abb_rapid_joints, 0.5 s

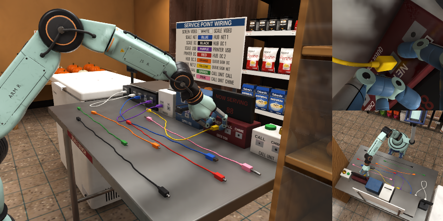R joints 17 19 85 27 26 -35, 677 -161 846, 63 -4 -77, 77 -2 63, 40, tips 0 29 101, 29 6 140, -27 4 141. Torso joints 30. Base. Camera 32 -738 1153, 57 77 -28, 81 -59 1
MoveAbsJ [17.5,18.7,85.5,27.4,25.9,-34.7], vmax, fine, tool0;
g_MoveTo 40.4;
Set_thumb [0.0,28.5,100.9];
Set_index [28.5,5.7,140.3];
Set_middle [-26.7,4.1,140.9];
Set_torso [30.4];
Set_base [0.0,0.0,0.0];

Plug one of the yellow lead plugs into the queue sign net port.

MoveAbsJ [18.3,14.7,90.0,31.6,26.6,-40.7], vmax, fine, tool0;
g_MoveTo 34.5;
Set_thumb [0.0,28.5,102.6];
Set_index [17.3,13.1,142.2];
Set_middle [-26.5,4.1,140.9];
Set_base [0.1,0.1,0.0];
